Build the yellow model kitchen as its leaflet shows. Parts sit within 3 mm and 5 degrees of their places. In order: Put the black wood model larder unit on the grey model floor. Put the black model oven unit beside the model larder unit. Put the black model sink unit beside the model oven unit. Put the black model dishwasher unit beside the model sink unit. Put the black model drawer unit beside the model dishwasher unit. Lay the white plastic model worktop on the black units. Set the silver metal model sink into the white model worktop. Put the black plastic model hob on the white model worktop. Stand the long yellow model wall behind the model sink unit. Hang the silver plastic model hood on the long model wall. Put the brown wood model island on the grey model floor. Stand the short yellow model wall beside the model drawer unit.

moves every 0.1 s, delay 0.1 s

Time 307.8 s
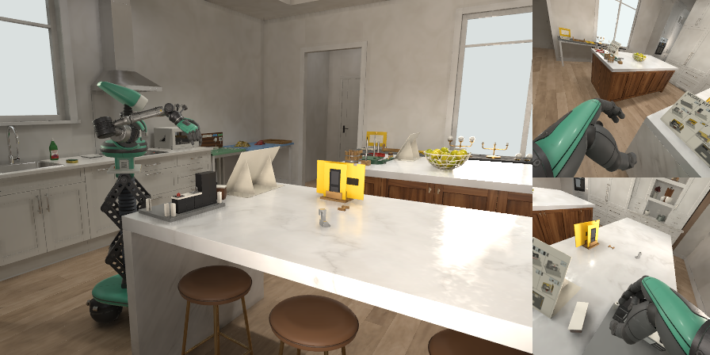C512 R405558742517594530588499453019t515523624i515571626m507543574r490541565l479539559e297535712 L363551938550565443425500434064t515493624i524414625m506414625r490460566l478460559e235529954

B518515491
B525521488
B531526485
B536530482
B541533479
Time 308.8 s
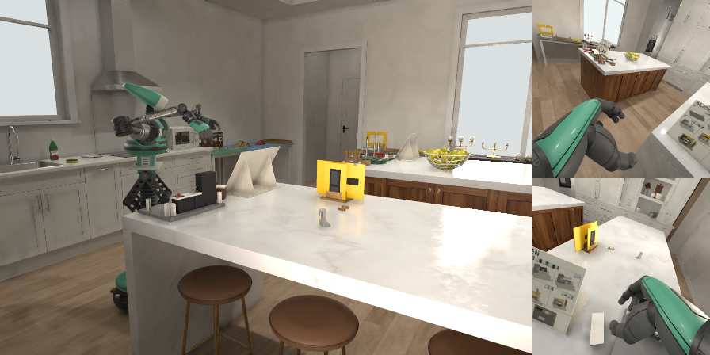C512 R420557766520594527582499442019t515523624i515571626m507543574r490541565l479539559e309535749 L403551965543565437417500444064t515493624i524414625m506414625r490460566l478460559e279529997

B545537477
B541534480
B536530482
B530525485
B524520487
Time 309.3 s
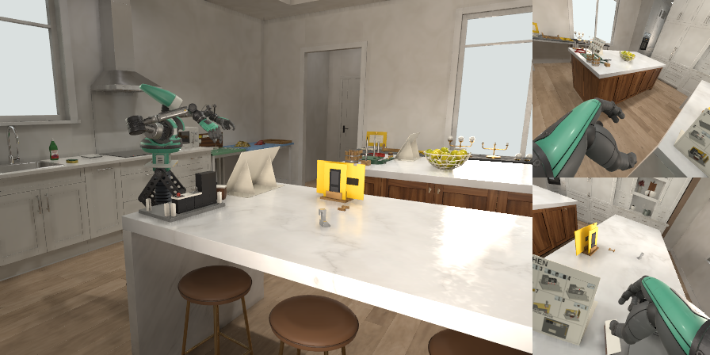C512 R430557778522594525577499437019t515523624i515571626m507543574r490541565l479539559e318535768 L427552978538565434413499450064t515493624i524414625m506414625r490460566l478460559e305529999

B517514491
B510508495
B505504498
B506507496
B513516492
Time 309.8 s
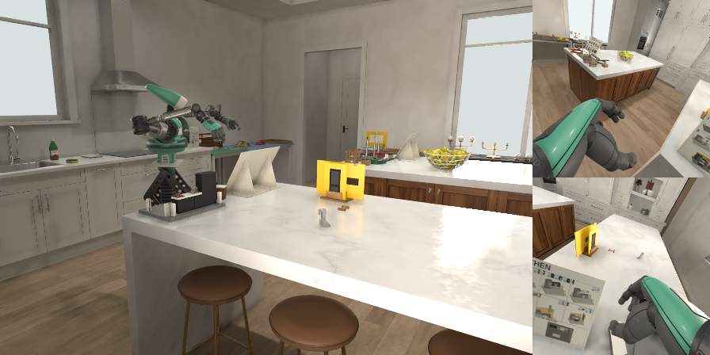C512 R432558779523594526576499435019t515523624i515571626m507543574r490541565l479539559e320535774 L434551980537565433412500452064t515493624i524414625m506414625r490460566l478460559e313529999

B521526487
B529535482
B536542478
B541548475
B543551474
